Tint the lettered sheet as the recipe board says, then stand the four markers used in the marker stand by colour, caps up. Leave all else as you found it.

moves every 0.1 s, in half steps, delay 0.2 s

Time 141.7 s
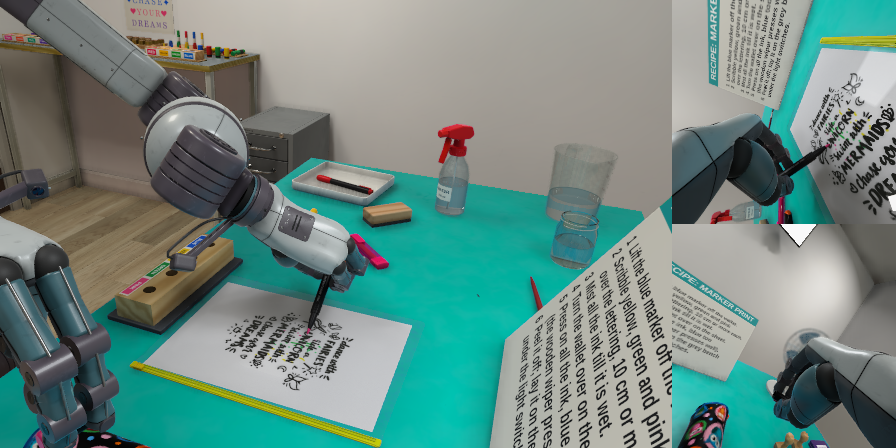C525 R460567316543582462561443446009t521543654i534572655m509573654e322558291 L503599414523575563406500534008t521457653i533429654m510428654e432563497

L489500509
L469502516
L460500518
L456500519
L457500518
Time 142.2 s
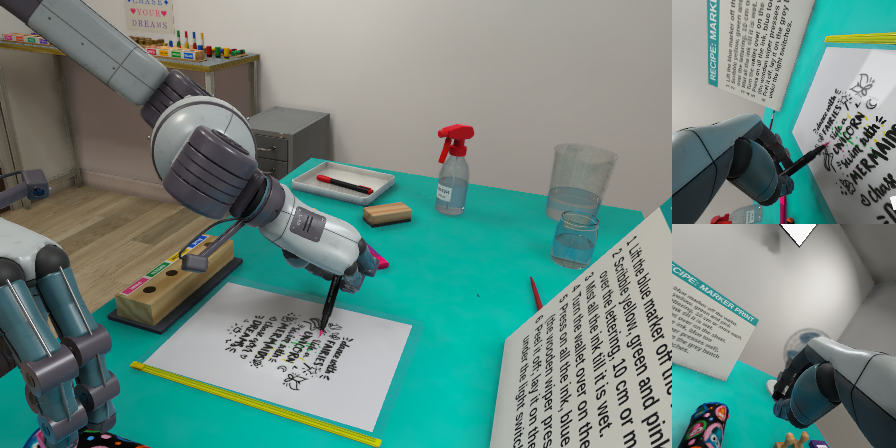C525 R460567316543582462561443446009t522543654i534572655m509573654e322558291 L503599415523575562406500535008t521457653i533428654m509429654e431563501

L459500519e491504523
L462496517
L475484514
L492468509
L519444510
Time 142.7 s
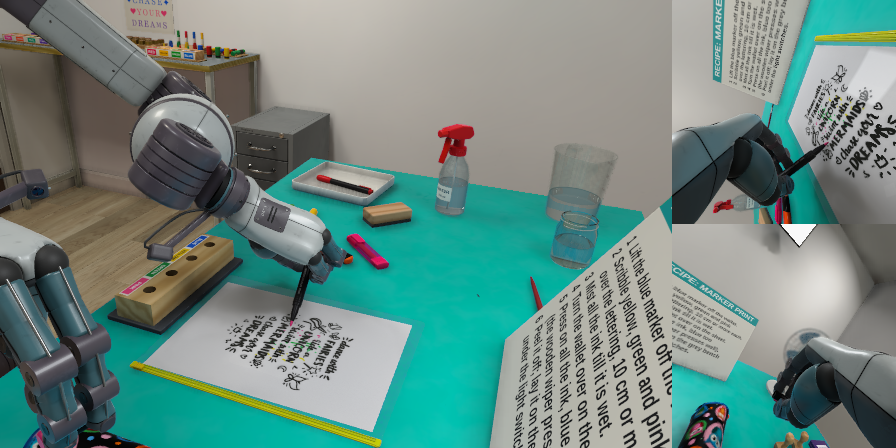C525 R460567316543582462561443446009t522543654i534572655m509573654e322558291 L492598420523575562406500535008t522457653i533428654m509429653e428564507

L539434514
L541442515e527468504
L533460511
L519478507
Lt502486496i500505499m499507497
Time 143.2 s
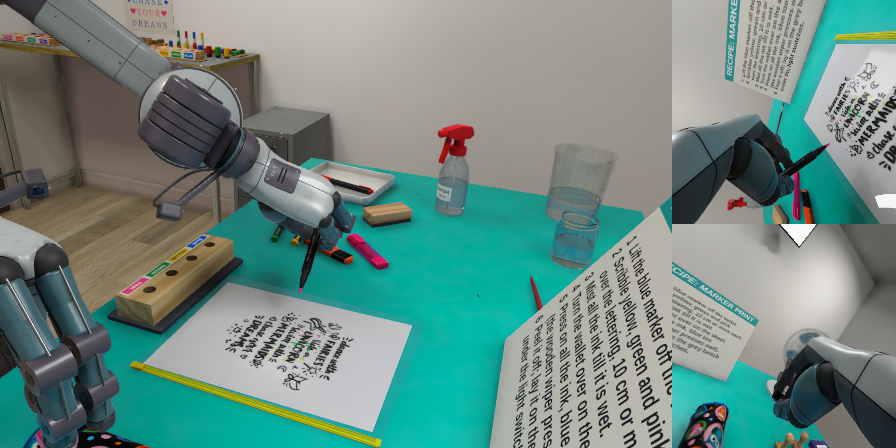C525 R460567316543582462561443446009t522543654i534572655m509573654e322558291 L498585423523575563406500535008t522457653i533428654m509429653e433558508

hold
hold
R502500512 L498500510498498501500
R506500526501496502500 L496500520495494504500
R510502552500492503500 L491500539488490508500
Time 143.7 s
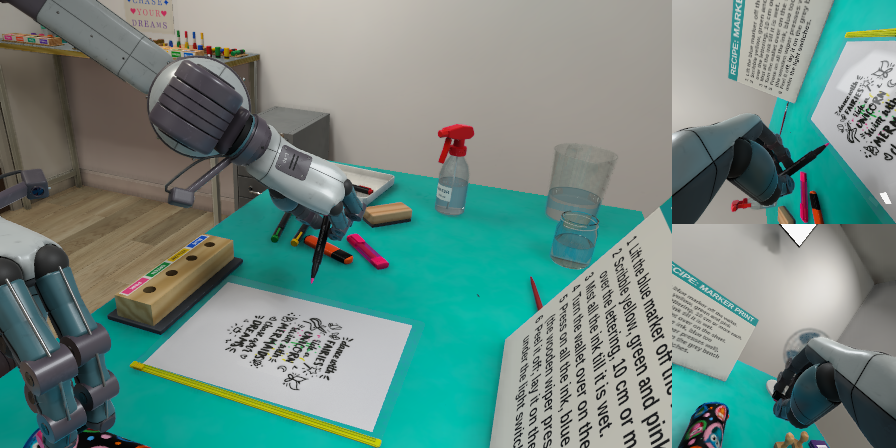C525 R460567316543582462561443446009t522543654i534572655m509573654e323559291 L500583423523575563406500535008t522457653i534428655m509429653e433558509

R514500572500488503500e530514519 L488498557482488510500
R517502594501484504500e538518526 L486498575478484514500
R520500604501482504500e546520532 L483496585475480516500
R521504611502480506500e550524537 L483498591473478518500
R523504610504480505500e549522539 L483498591473478518500
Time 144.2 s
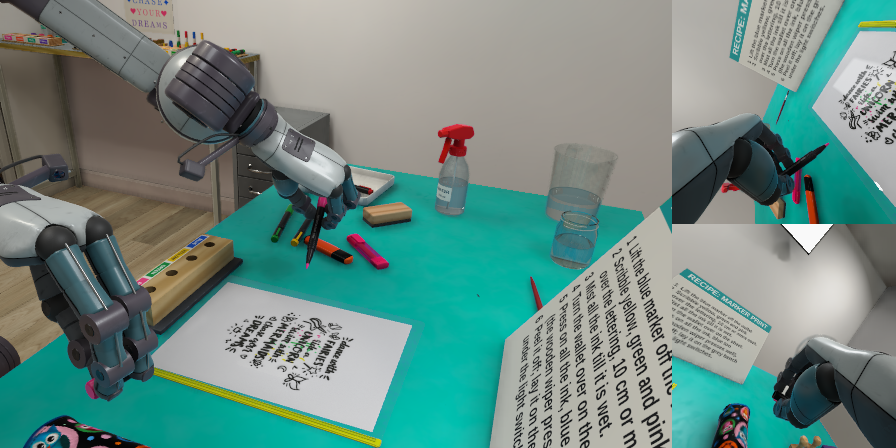C525 R464568337545583468569445453009t522543654i534572655m509573654e331563298 L496583439507586551403494523008t522457653i534428655m509429653e427559522

R520504609504482505500e551522541 L481500592473480518500
R521502608503482503500e552518542 L481500592473480518500
R521504611501480504500e552518545 L481500592473478518500
R523502610501480504500e553516547 L483498591475478516500
R521502608504480505500e553514550 L482500589475480516500t500487496i499506498
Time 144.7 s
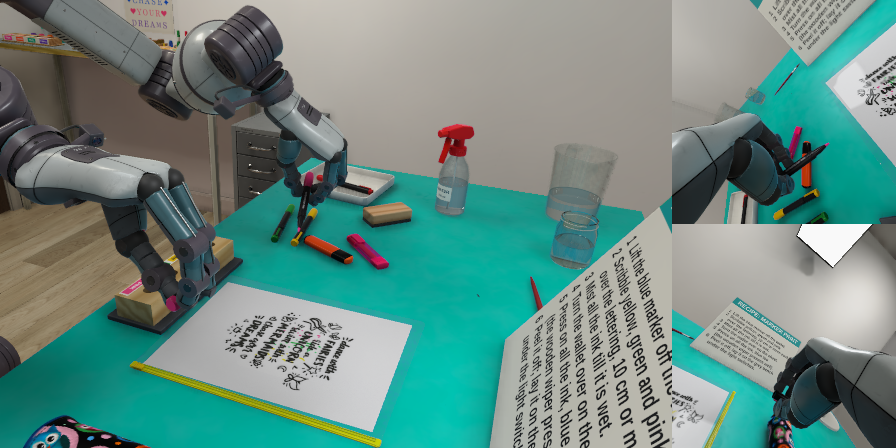C525 R469569363546586476577448463009t522543654i534572655m509573654e345569309 L491583460487594530402483509008t522457653i534428655m509429653e414558543

R520504609504480505500e551512551 L482500589475480516500
R520504609504482505500e553510552 L484500582476480515500
R521502611501482504500e554508554 L486502570480484514500
R523502610501480504500e551506557 L491502547485490510500
R523508607504480505500e548504556 L493500529491494505500
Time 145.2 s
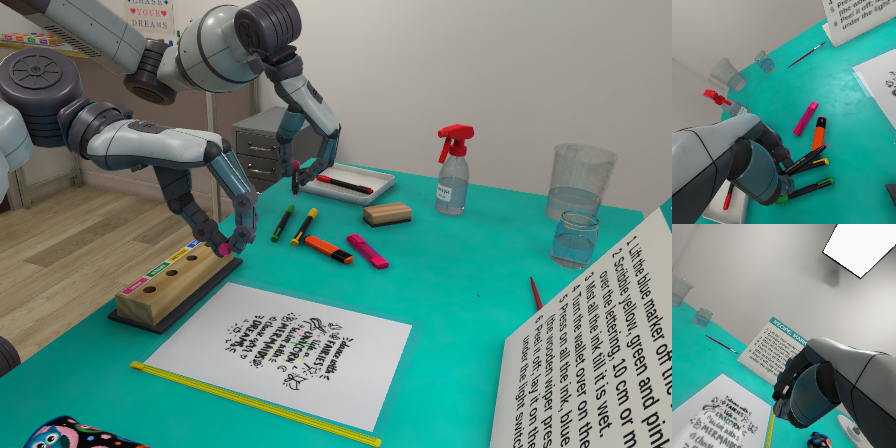C525 R476570396545588486585453478009t522543654i534572655m509573654e359572322 L485583483468595503405468496008t522457653i534428655m509429653e400555560

R521512605504480505500e544504555 L498500513497496503500
R520518607504480505500e541504557
R521524605503482503500t501517494i498493498e537504558
R521528605503482503500e535502560
R521530605503482503500e534500558
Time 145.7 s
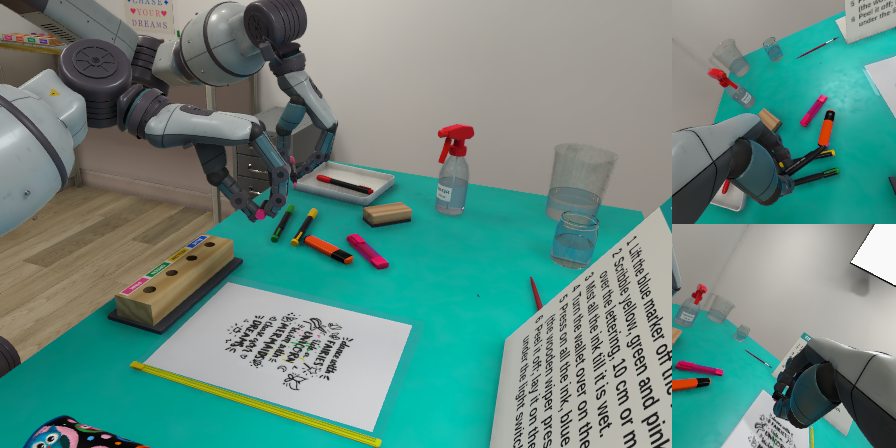C525 R481573422543590495590457491009t522543654i534572655m509573654e371573338 L484583487466594498406466494008t522457653i534428655m509429653e398554562

R520530604504482505500e532500559
R520528594504482505500e527500553
R515524579503484503500e523498546
R511516556501490502500e516498531
R506510535503494500500
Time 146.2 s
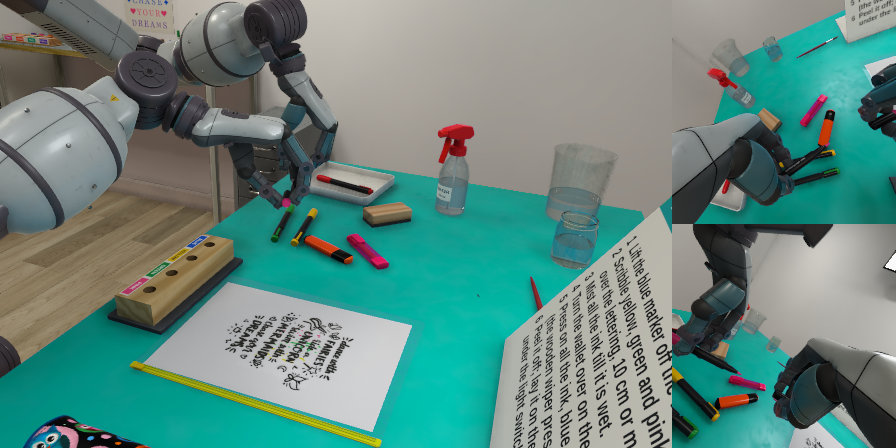C525 R487581450539592503592461506009t522544653i534573655m509573654e380572353 L484583487466594498406466494008t522457653i534428655m509429653e398554562

R503504513
hold
R500500500
hold
hold
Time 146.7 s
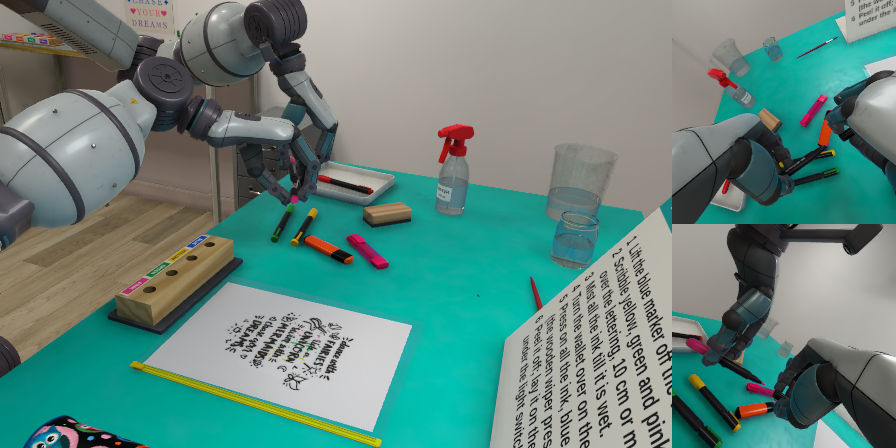C525 R488582455539592505592461508009t522544653i534573655m509573654e381572355 L484583487466594498406466494008t522457653i534428655m509429653e398554562

hold
L499500498503502500500
hold
R500500503 L500500500506502500500
R501500507 L500500500506502500500
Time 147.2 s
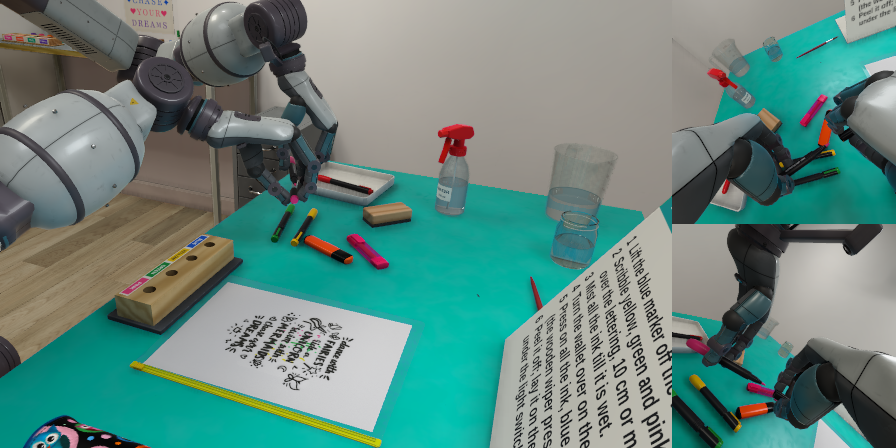C525 R488582455539592505592461508009t522544653i534573655m509573654e381573355 L484583487466594499406466494008t522457653i534428655m509429653e398554562

R499500514 L500500500
R497500518
R497498521
R497498521
R498500523
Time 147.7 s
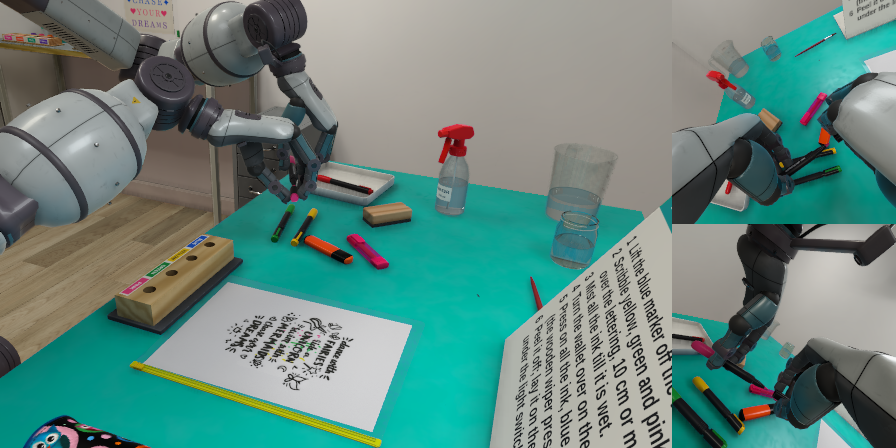C525 R487582458539592506592461508009t522544653i534573655m509573654e381573359 L484583487466594502406466494008t522457653i534428655m509429653e399554562

R498500523
R498500523
R497500521e509494513
R497498521e509494513
R498496520t501515495i499491497e507496515
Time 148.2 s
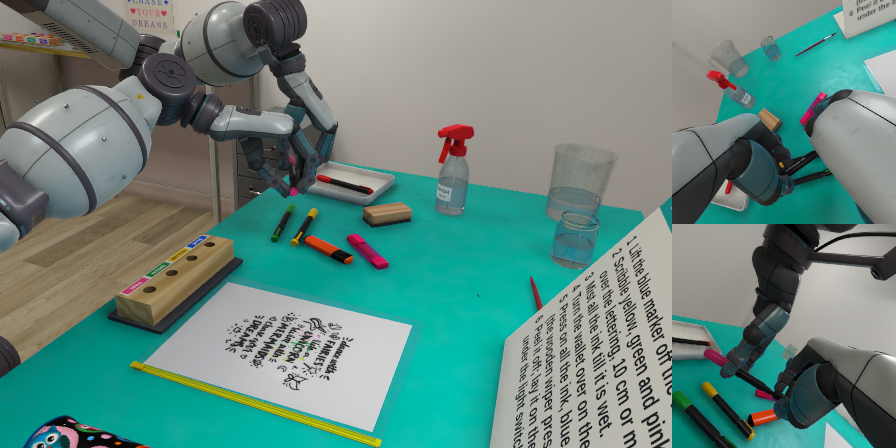C525 R487582465539592505592461507009t522544653i534573655m509573654e383573363 L484583487466594502406466494008t522457653i534428655m509429653e399554562

R497500518e511494509
R499500511e516486500
R500500506
hold
hold
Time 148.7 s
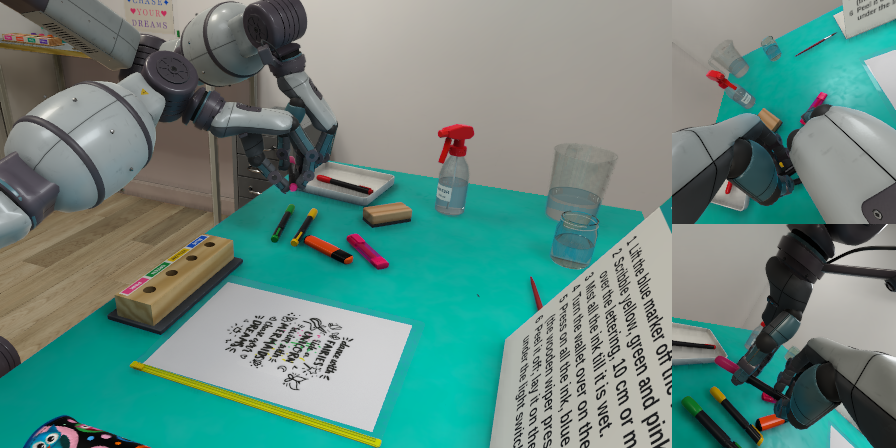C525 R486582468539592505592461507009t521543653i534573655m509573654e385571365 L484583487466594502406466494008t521457653i534428655m509429654e399554562

hold
Rt501512497i499494499m499495498
Rt500504499i500498499m500498499
Rt500499500i500501500m501500500
Rm500501500
Ri500501500
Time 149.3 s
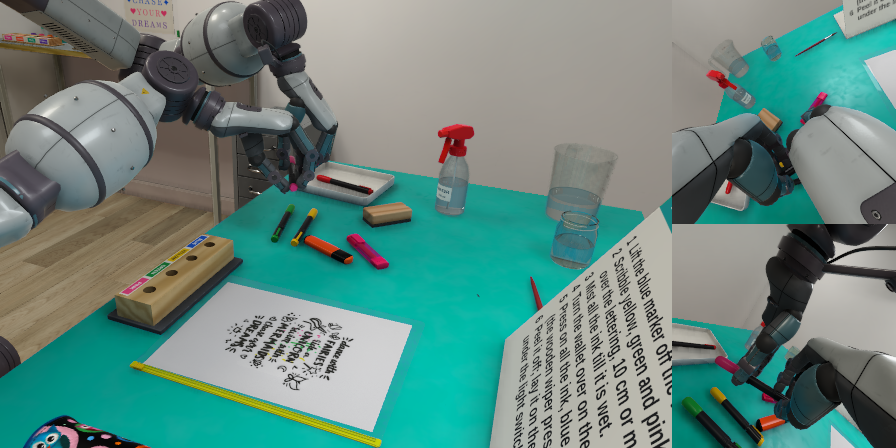C525 R486582468539592505592461507011t521542653i535573655m509574655e385571365 L484583487465594502406466494008t521457653i534428654m509429654e399554562

Rt501500500i500501500m500501500
Rt501498500i500503500m500503500
Rt501493500i499508500m500507500
Rt500491500i499509500m500508500
Rt500494500i499506500
hold
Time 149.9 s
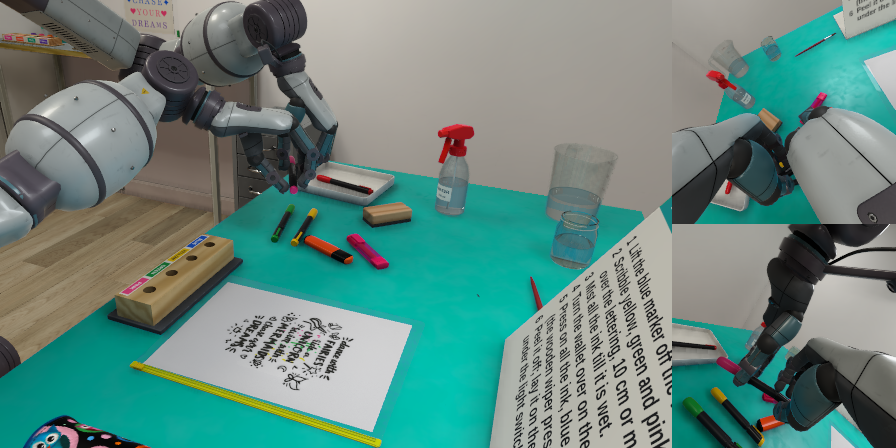C525 R486582469539592506592461508022t522537653i534579655m509579655e385571365 L484583487466594502406466494008t522457653i534428655m509429654e399554562

hold
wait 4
R500500497
R502500487
R504502473
R505502456
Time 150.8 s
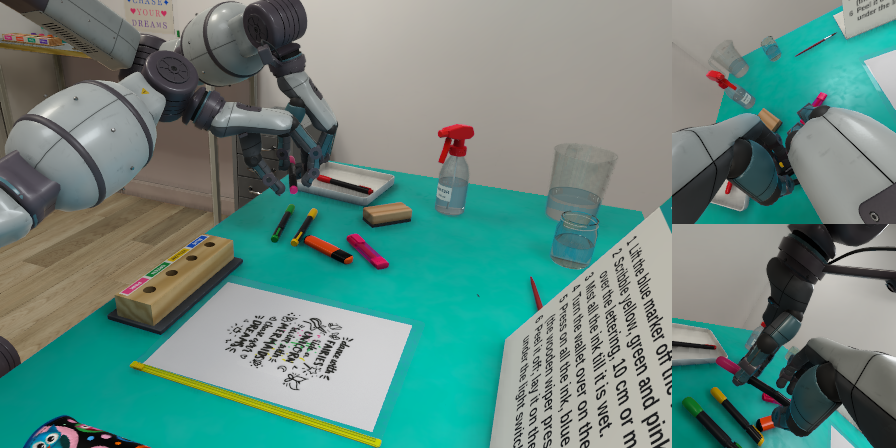C525 R486582468539592505592461508030t521533653i533583655m509583655e385571364 L484583487466594502406466494008t522457653i534428655m509429654e399554562

R504502444e491496452
R506500448
R504500462
R500502482498500501500
R499502496
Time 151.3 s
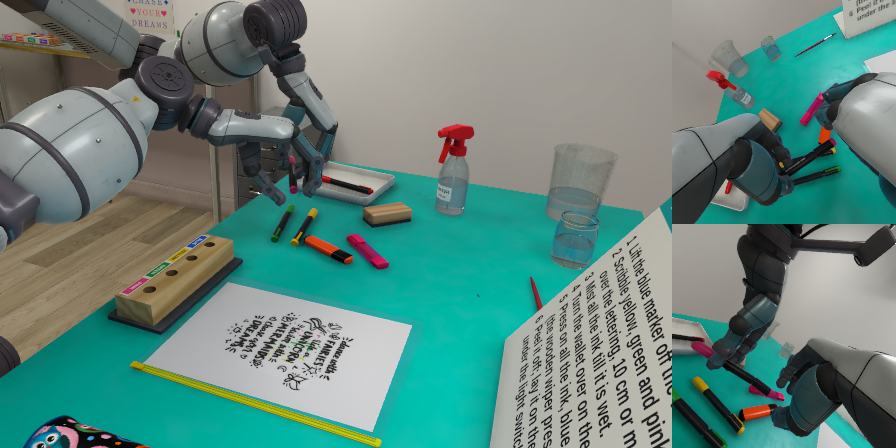C525 R488582456539592506592460508030t521533653i533583655m509583655e382570354 L484583487466594502406466494008t522457653i534428655m509429654e399554562

hold
hold
R501500489500500497500 L496504501499502498500
R502500477 L491510502499506496500
R501500457500500494500 L483520504495512491500
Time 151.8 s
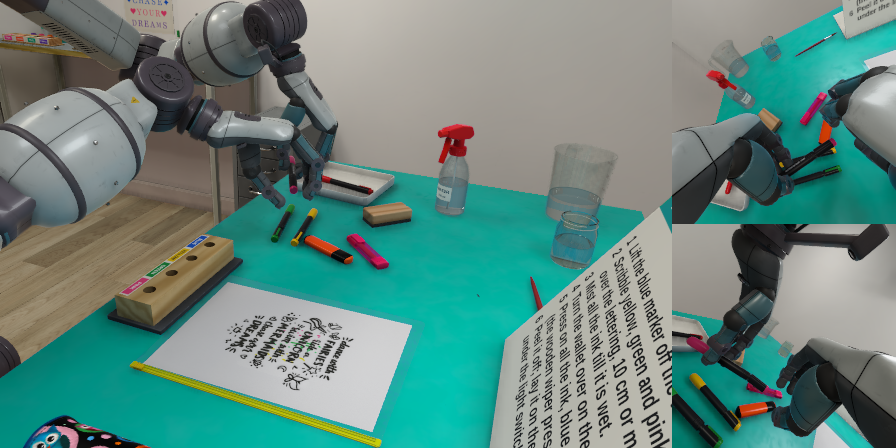C525 R488582454539592505591460508030t521533653i533583655m509583655e382570353 L484584487466594502406466495008t522457653i534428655m509429654e398554562

R501500439501502492500e475500445 L477526507494516487500
R500502416500502487500e463500429 L468536509491520484500
R501500402500502484500e454500421 L462540511489524481500
R501502397501502486500e447500419 L459546514489526478500
R502500398501502486500e446498425 L461546513489526478500
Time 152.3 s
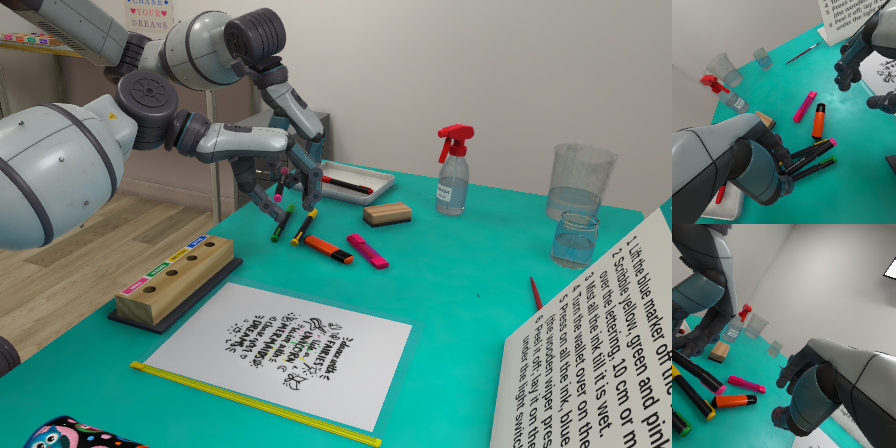C525 R488582437547588504588452507030t521533653i533583655m509583655e374571338 L478592489478597500403478511008t522457653i534428655m509429654e383553571

R500502411500502487500e450496435 L462548511489526481500
R500504426499502490500e459498449 L465548511490524482500
R501500449501500492500e471498467 L472542511493518485500
R502502469500500494500e480498480 L480538507495512488500
R501502486 L490530503499506493500
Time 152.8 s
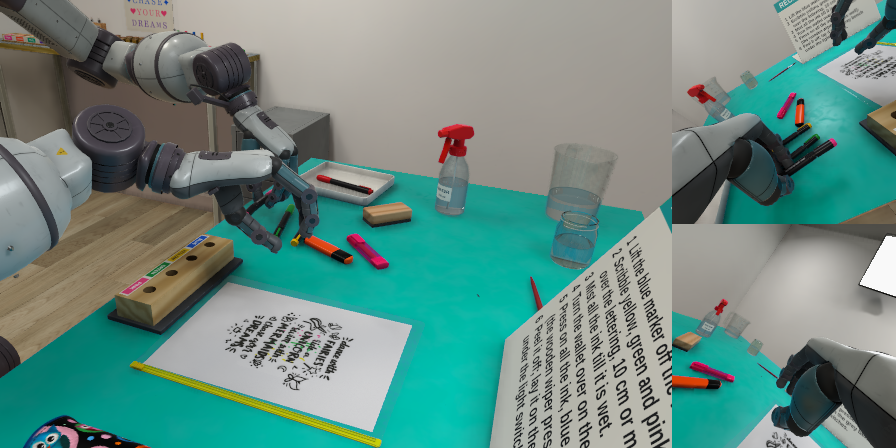C525 R489582415556583504582444506030t521533653i533583655m509583655e362570323 L469603492495600495406497533008t522457653i534428655m509429654e361552579

R502502496 L496524501503504497500
L500518500
L502510499502500499500
hold
hold
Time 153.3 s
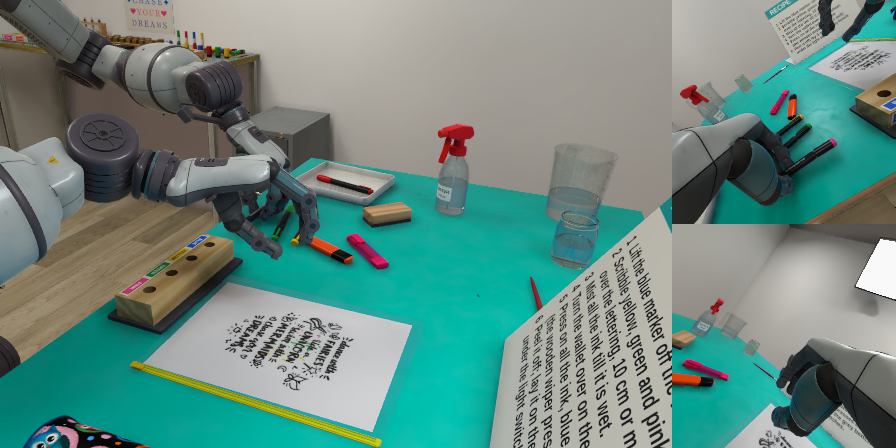C525 R489582413557582504582443506030t521533653i533583655m509583655e361570322 L468609492498600495407500536008t522457653i534428655m509429654e357554578

Lt501490497i499505498m499505497
L500502500t500497499i500502499m500502499
Lt500501500i500499500m500499500
hold
Lt500501500i500499500m500499500
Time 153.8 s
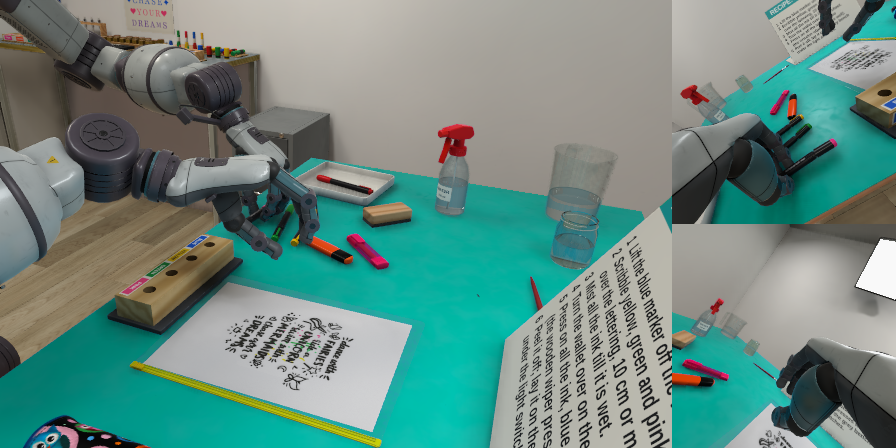C525 R489582413557582504582443506030t521533653i533583655m509583655e361570322 L468609492498600496407500536011t522458653i534427655m509427654e357554578

Lt500501500i500499500
Lt500504500i500497500m500497500
Lt500508500i500492500m500493500
Lt500510500i500491500m500492500
Lt500509501i499492500m500495501
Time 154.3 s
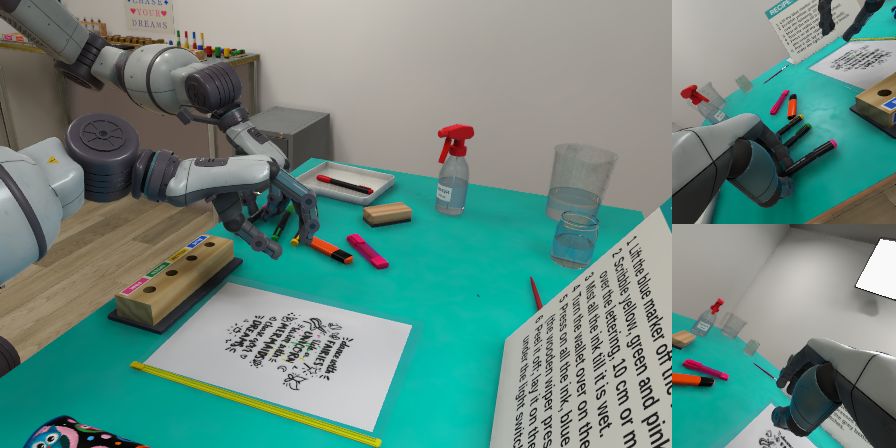C525 R489582413557582504582443506030t521533653i533583655m509583655e361570322 L468609492498600496407500536017t522461653i534423654m509424654e357554578

Li499495500
Li500499500m500499501
Lt500499500i500499500
Lt500492498i500503499m500502499
Lt501486497i500505499m500505498
Lt501483496i499507499m499506498
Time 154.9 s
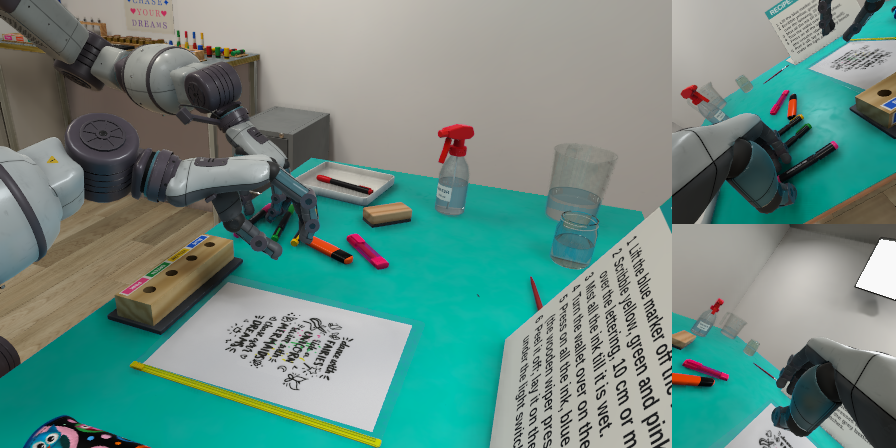C525 R489582413557582504582443506030t521533653i533583655m509583655e361570322 L468609492498600496407500536029t522467653i533416654m509420654e357554578

Lt501489497
Lt499509502i501498501m500495502
L500498500t499514503m501494502
L500494500t499514503m501494502
L500486500t500505501
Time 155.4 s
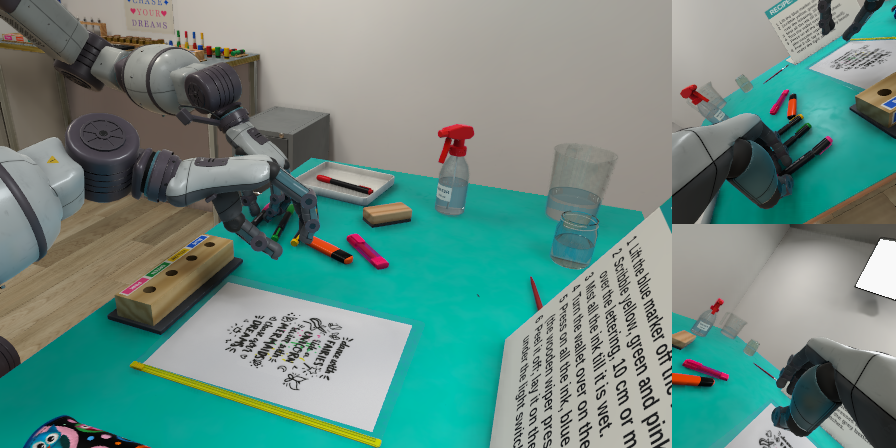C525 R489582413557582504582443506030t521533653i533583655m509583655e361570322 L468609492498600496407500536021t522461652i534419654m509421654e357554578

L500468500503500500500t500500501m500499500
L499452498504500499500t500498500
L500446497506500498500m500501500
L500454500506500498500
L500472500504500499500
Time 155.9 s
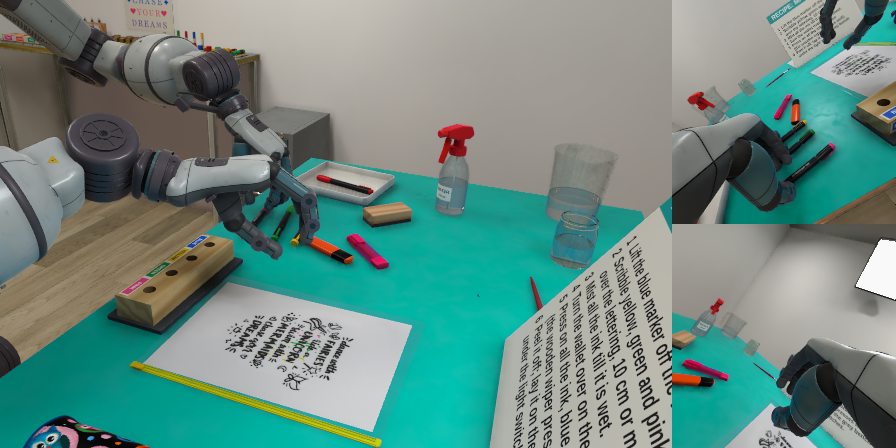C525 R489582413557582504582442506030t521533653i533583655m509583655e361570322 L468598492500600499407500536027t521465653i534419654m509418655e359551580

hold
hold
hold
B502502500
B506509500
B512516500
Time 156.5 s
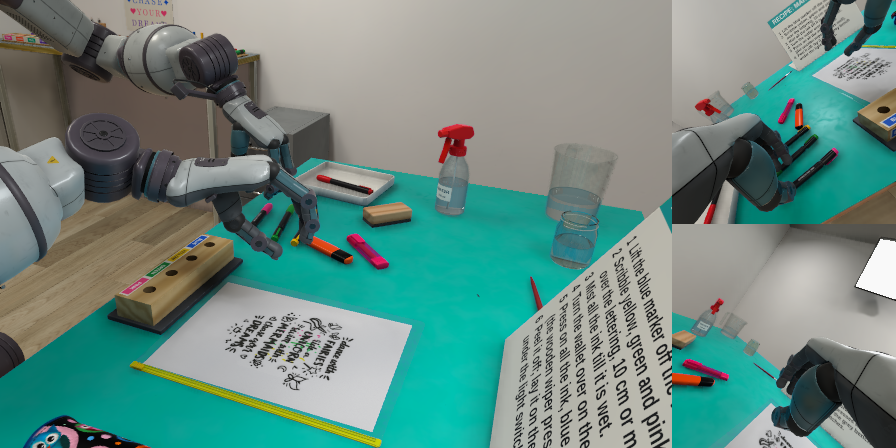C525 R489582413557582504582443506030t521533653i533583655m509583655e361570322 L468596492500600500407500536026t521465653i534419654m509419655e361549581

B514520500
B513517500
B507509500
hold
hold
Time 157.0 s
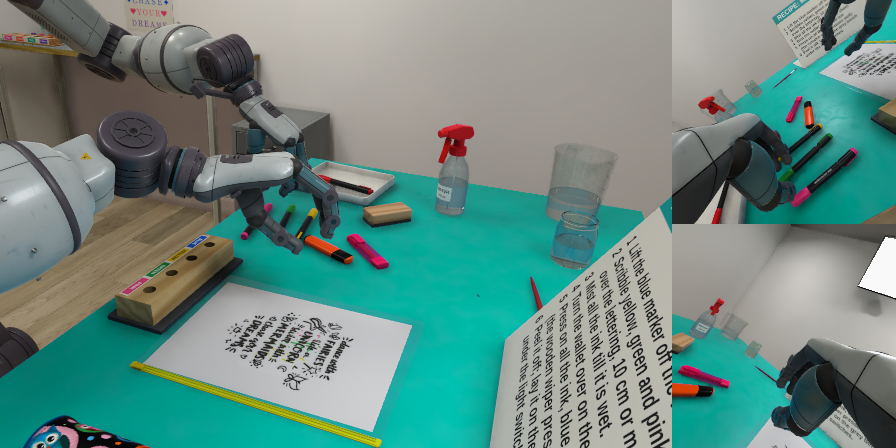C525 R498583419557582504582443506030t521533653i533583655m509583655e370570327 L477597498499600500407500536026t521465653i534419654m509419655e369549586

hold
hold
hold
hold
hold
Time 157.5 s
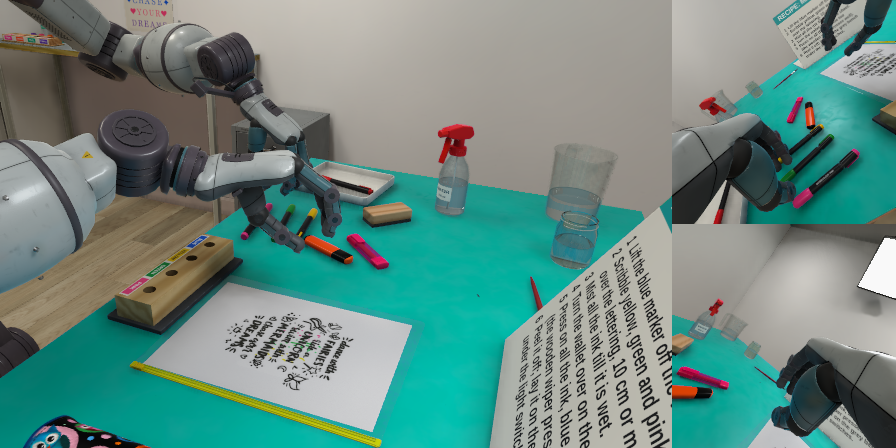C525 R497582418557582504582443506030t521533653i533583655m509583655e369570327 L476596497500600500407500536026t521465653i534419654m509419655e369549586

hold
hold
hold
R498496504497500497500t500498500i500502500m500502500 L503492500t500504500i500497500m500496500
R494490505495502494500t500495500i500505500m500506500 L507480502500502500500t500507500i500493500m500493500
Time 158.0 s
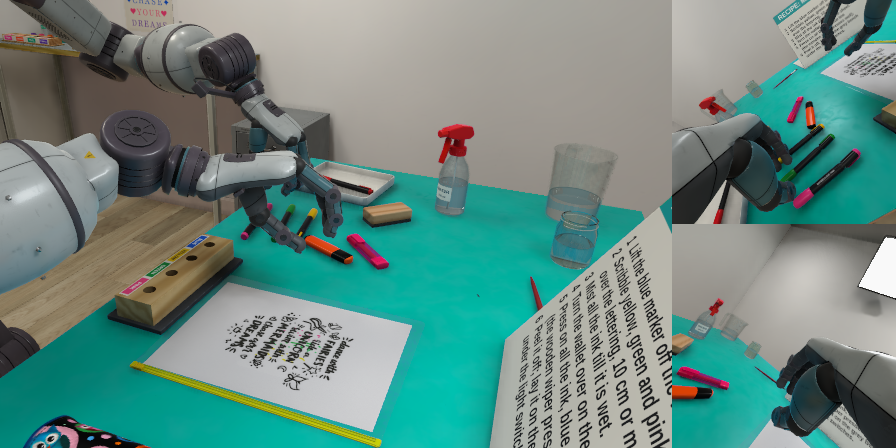C525 R497582418557582504582442506030t521533653i533583655m509583655e369570327 L476596497500600500407500536026t521465653i534419654m509419655e369549586

R488484510492502488500t500491500i500508500m500509500 L521462503498504501500t500508500i500492500m500492500
R483478517487504482500t500489500i500510500m500510500 L538450507498506501500t500506500
R480476523481504477500t500489500i500511500m500510500 L557440512498510501500
R478476527478506474500t500489500i500511500m500511500e492520525 L573436514497512503500
R475482526477506473500t500489500i500511500m500511500e492520525 L582434516495514504500
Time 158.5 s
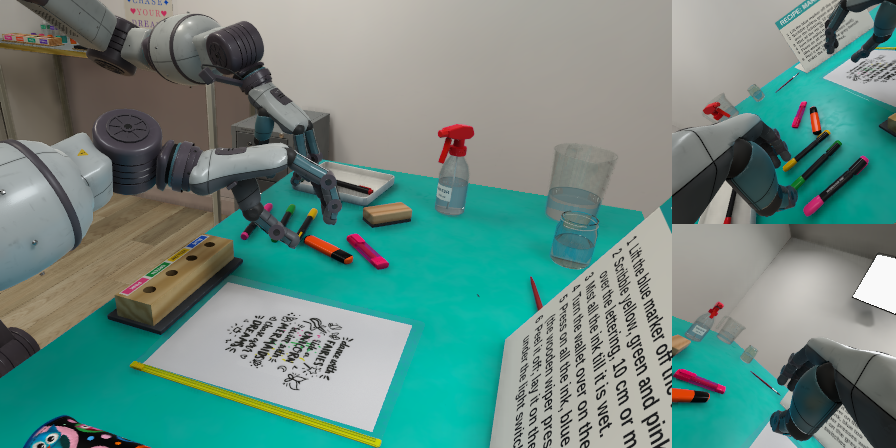C525 R494577421567574495574434510054t521521653i533595655m509595655e367573331 L483586499499600499409499541043t521474653i534410654m509410655e377543588

R475486526474506472500t500488500i500511500m500511500e491522526 L585434517495514504500
R475490526474506472500m500508500e492520528 L585434517494514502500
R477492528474506475500e495516525 L585434517496514501500
R478494527475506477500e498512523 L582436516496514501500
R478494524473506478500 L580440516496514501500e563490472
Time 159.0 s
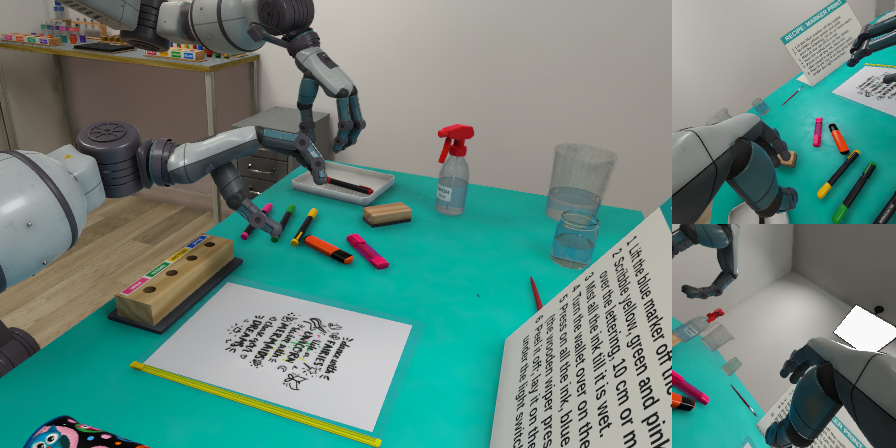C525 R489573427581555478559422521082t521507654i533609655m509609655e365578337 L503571502496600496414498551044t521474653i534410654m509410655e397529588

R480496523472504479500 L580446516496514501500e566518457
R480496523473504481500 L580452516497514503500e570544437
R480496523473506481500 L584462515495514504500e577544427
R478492524472506479500 L592472516497516503500e582520427
R480496523473504481500 L599486521497518503500
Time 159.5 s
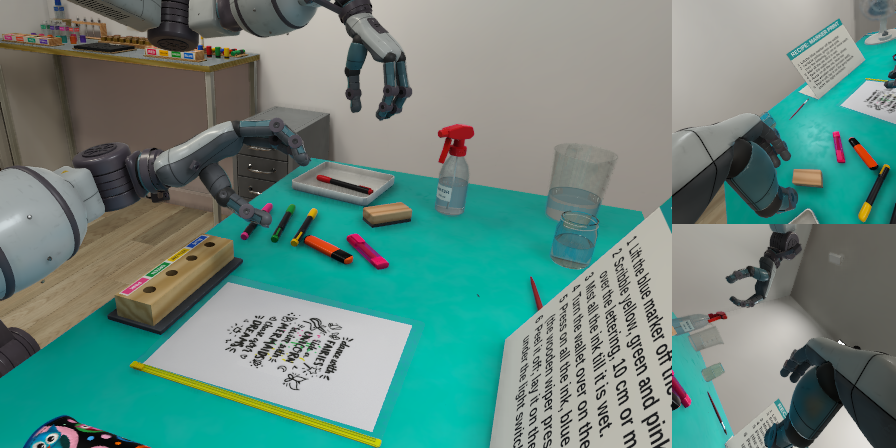C525 R483570433588529462544420540084t521506653i533609655m509610655e366580342 L527556506492599493423499563044t521474653i534410654m509410655e415534575

R483496520476504484500 L603498522496518501500
R489496512481504487500 L605504521496516501500
R492498509488502492500 L603508520497516503500e594478401
L594508517498516501500e592468395
R500500500499500498500 L583510514498514501500e583450406
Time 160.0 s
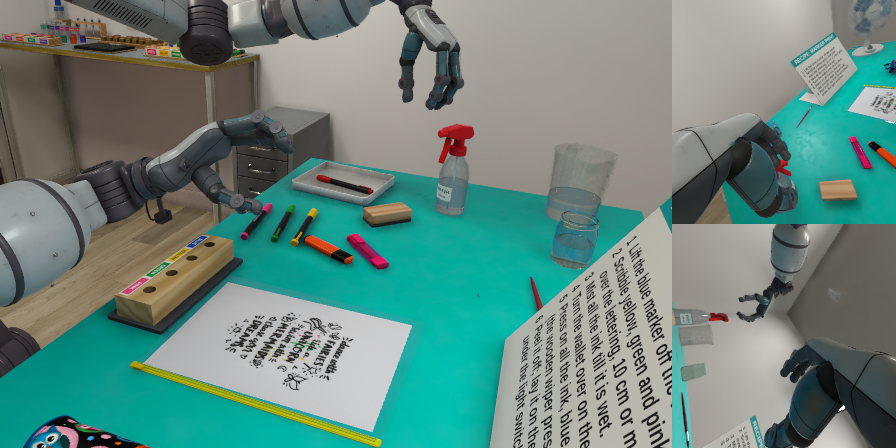C525 R479568437589509455535423554084t521506653i533609655m509610655e368581344 L551554511488599490433499574044t521474653i534410654m509410655e440531553

R500498500 L566506512500510500500
L542504509502506499500
L522502507502504499500
hold
hold
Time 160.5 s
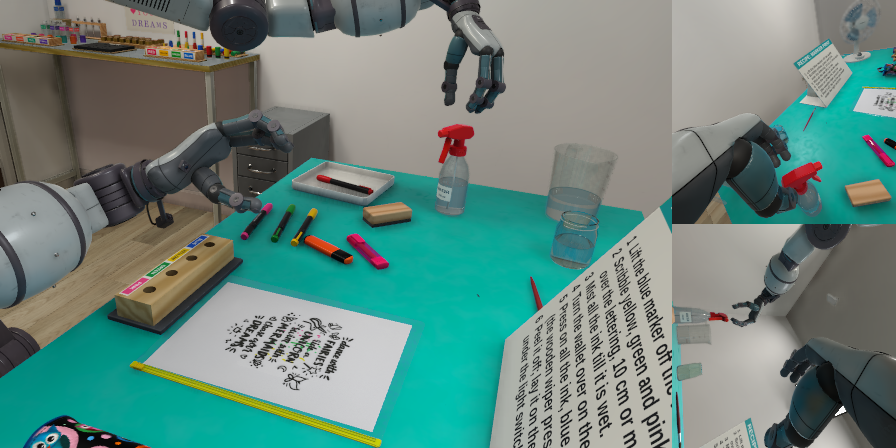C525 R479568438589508455535424555084t521506653i533609655m509610655e368580344 L568555513486598489442501581044t521474653i534410654m509410655e455518535

hold
hold
hold
hold
L501502502
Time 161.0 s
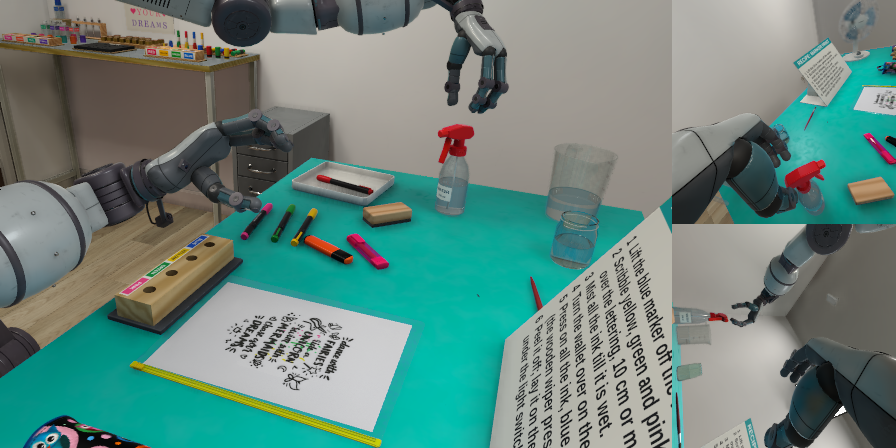C525 R479568438589508455535424555084t521506653i533609655m509610655e368580344 L569556514486598490442500581044t521474653i534410654m509410655e455518535

hold
L500500500
hold
L500502500
L500510494
L500522487
L499536480500502500500
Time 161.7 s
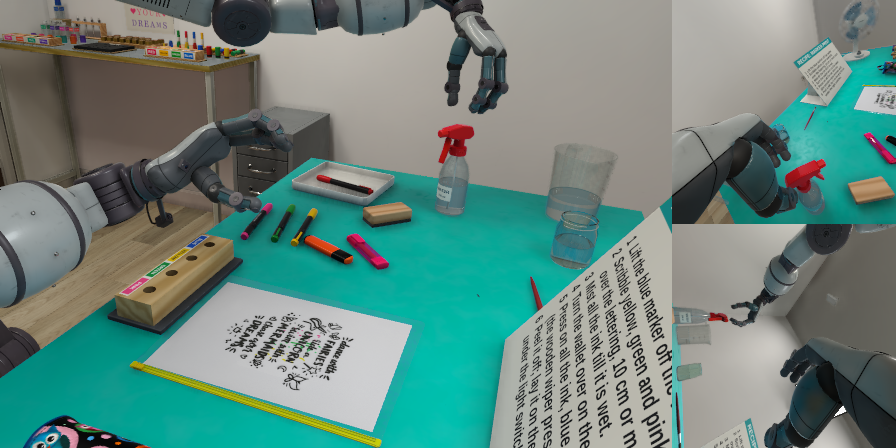C525 R479568438589508455535424555084t521506653i533609655m509610655e368580344 L569556513486598490442500581044t521474653i534410654m509410655e455519535

L497546479
L496546483500502500500
L495542488
L496528495
L496518498
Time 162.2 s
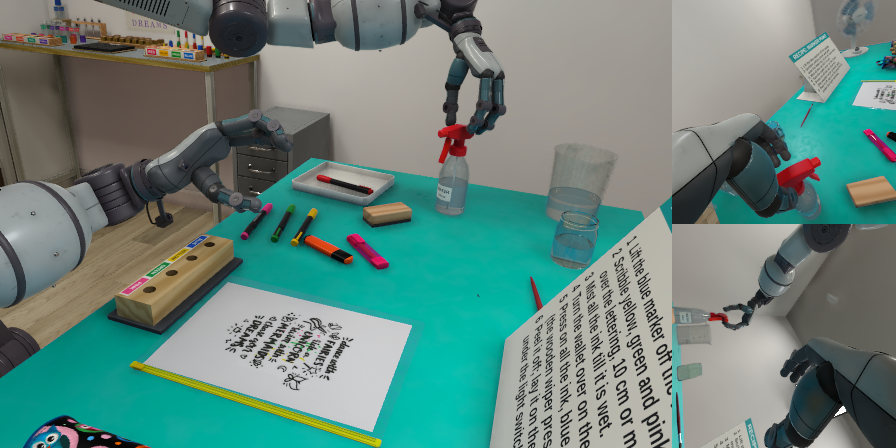C525 R479568438589508455535424555084t521506653i533609655m509610655e368580344 L568567509486598490443500582044t521474653i534410654m509410655e454524533

hold
L500502500
hold
hold
Lt500497500i499501500m500502500
Lt500494500i499505500m500506500
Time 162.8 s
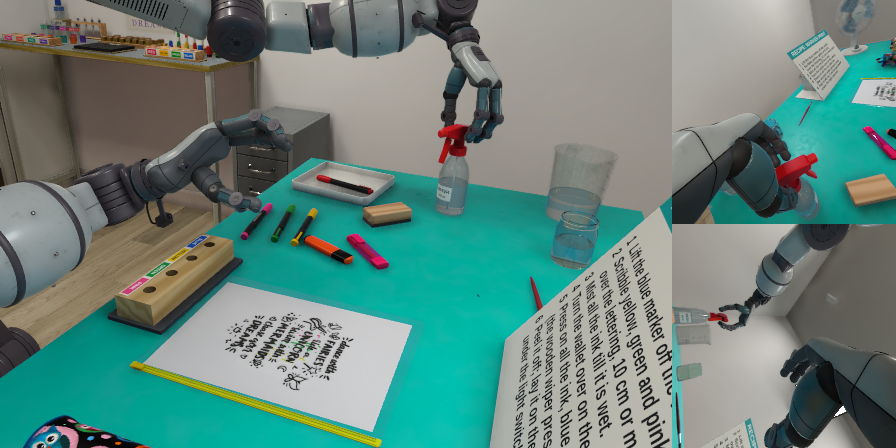C525 R479568438589508455535424555084t521506653i533609655m509610655e368580344 L568569509486598490443500582043t521474653i534410654m509410655e453525533

Lt500491500i500508500m500509500
Lt500489500i500510500m500510500
Lt500489500i500511500
Lt500497500i500505500m500506500
Lt500503500i500505500m500505500
Lt502486496i499507498m499507497
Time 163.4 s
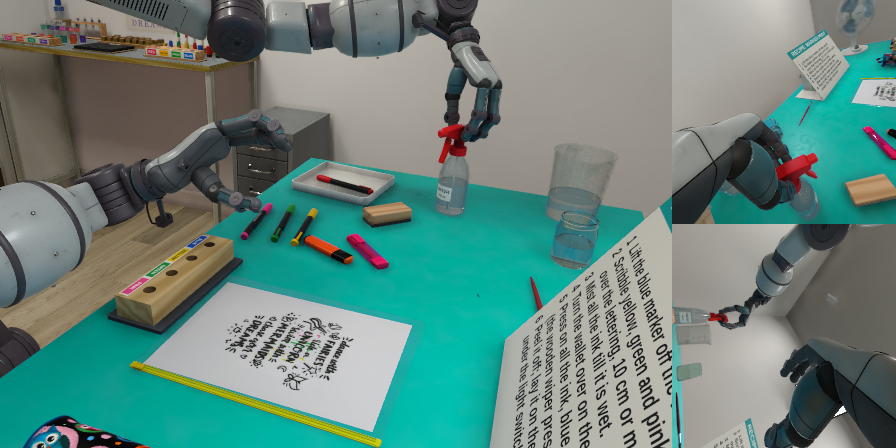C525 R479568438589508455535424555084t521506653i533609655m509610655e368580344 L568569509486598490443500582020t521462654i534422655m509422655e453525533

Lt504468488i498513495m499513493
Lt506456480i497518492m498518490
L500500500t505458481i497519492
Li497520493m499519491
Li497521492
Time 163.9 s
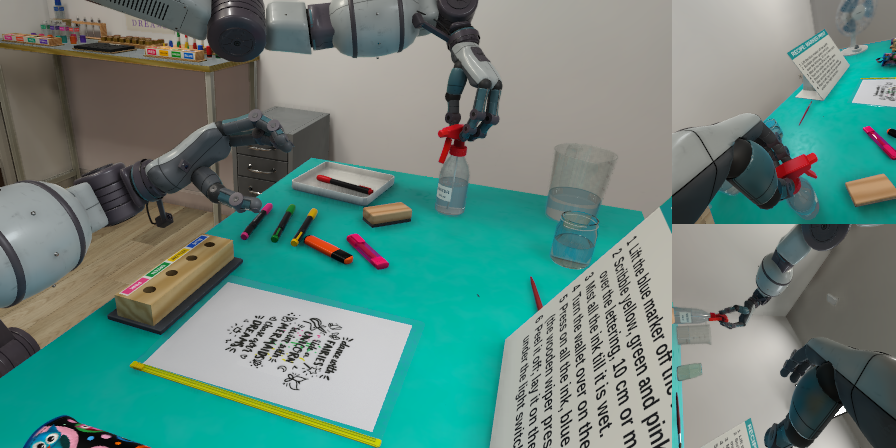C525 R479568438589508455535424555084t521506653i533609655m509610655e368580344 L568569509486598490443500582016t522460652i533424654m508424654e453525533

hold
Lt505461483i497520493
Lt504463484i497518493m497518491
Lt504465485m497517492
Lt504467487i497516494m498516493
